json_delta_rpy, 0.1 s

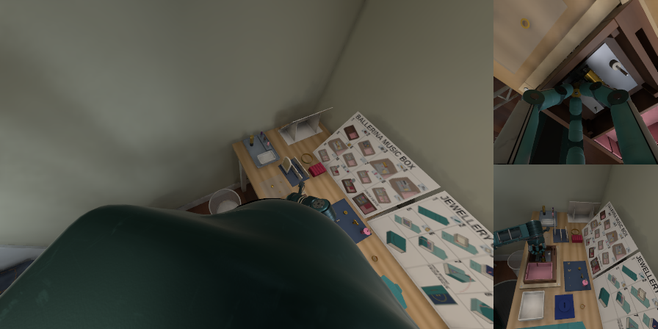R 342 -72 824, 0 0 -100, -38 -93 0, 12, tips 0 -14 154, 13 8 153, -12 7 153. Base. Camera 88 30 1607, 43 22 -88, 45 -89 0

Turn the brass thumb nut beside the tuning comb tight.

{"arm": {"grip": 0.00, "thumb": {"thumb_x": 0.0, "thumb_y": 8.8, "thumb_z": -3.8}, "index": {"index_x": -10.0, "index_y": -6.0, "index_z": -6.2}, "middle": {"middle_x": 7.0, "middle_y": -3.8, "middle_z": -5.7}}}
